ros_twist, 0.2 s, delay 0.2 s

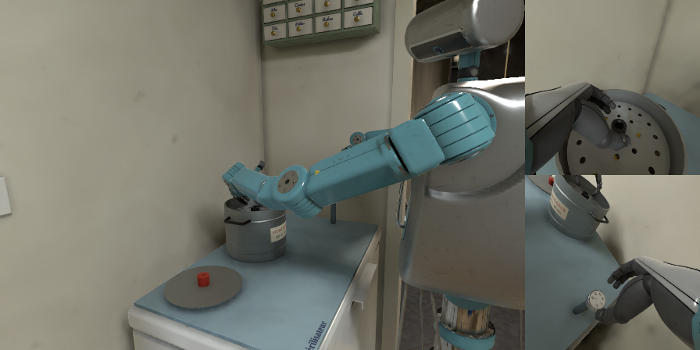R 517 -415 178, 0 1 -100, 87 49 0, 54, tips 15 12 124, 24 81 126, 6 81 126. L 648 -13 195, -13 -68 -72, -98 21 -2, 58, tips 15 -11 125, 21 -83 126, 4 -83 126. Base. Camera -12 837 504, 57 -80 -19, -81 -58 -4

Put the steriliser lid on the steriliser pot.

right_twist: {linear: {x: 0.000, y: 0.000, z: 0.000}, angular: {x: 0.00, y: 0.00, z: 0.00}}
right_gripper: {position: 0.054}
right_thumb: {thumb_x: 0.000, thumb_y: 0.000, thumb_z: 0.000}
right_index: {index_x: 0.000, index_y: 0.000, index_z: 0.000}
right_middle: {middle_x: 0.000, middle_y: 0.000, middle_z: 0.000}
left_twist: {linear: {x: -0.026, y: 0.250, z: 0.040}, angular: {x: -0.07, y: 0.03, z: 0.33}}
left_gripper: {position: 0.058}
left_thumb: {thumb_x: 0.000, thumb_y: 0.000, thumb_z: 0.000}
left_index: {index_x: 0.000, index_y: 0.000, index_z: 0.000}
left_middle: {middle_x: 0.000, middle_y: 0.000, middle_z: 0.000}
cmd_vel: {linear: {x: 0.000, y: 0.000}, angular: {z: 0.00}}
